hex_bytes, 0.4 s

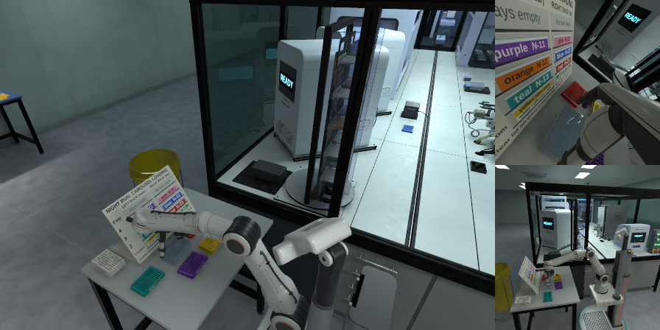R -348 1019 962, 2 100 1, 45 -2 89, 136, tips 21 -14 176, 34 147 178, 9 147 178, -14 57 94, -30 56 85. Base. Camera 1094, 0 53 85, 100 1 0

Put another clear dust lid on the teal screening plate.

80E7EE92480B81183B000800800800800800800800800800800800800800800800800800800
